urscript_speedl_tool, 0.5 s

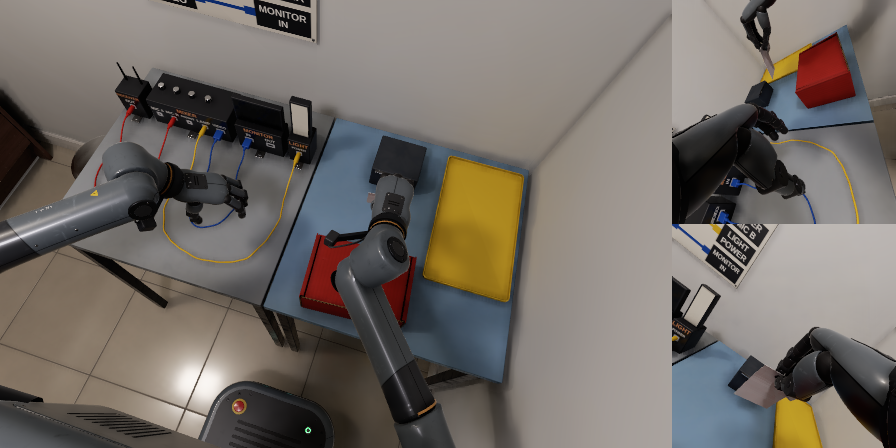R 131 728 405, 13 88 46, 25 -47 84, 0, tips 16 40 123, 24 51 125, 6 54 124, -13 48 120. L -215 789 386, 0 100 1, -96 0 -28, 73, tips 17 -2 124, 28 -91 125, 6 -91 125, -17 -92 121. Base. Camera 950, 4 91 42, 100 -4 0

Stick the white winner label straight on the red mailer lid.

speedl(in_tool([0.010, -0.176, -0.087, -0.01, 0.01, -0.03]), a=5) # right
rq_move(253) # right
set_thumb([0.000, 0.000, 0.000]) # right
set_index([0.000, 0.000, 0.000]) # right
set_middle([0.000, 0.000, 0.000]) # right
set_ring([0.000, 0.000, 0.000]) # right
speedl(in_tool([0.000, 0.000, 0.000, 0.00, 0.00, 0.00]), a=5) # left
rq_move(60) # left
set_thumb([0.000, 0.000, 0.000]) # left
set_index([0.000, 0.000, 0.000]) # left
set_middle([0.000, 0.000, 0.000]) # left
set_ring([0.000, 0.000, 0.000]) # left
set_base([0.000, 0.000, 0.000])
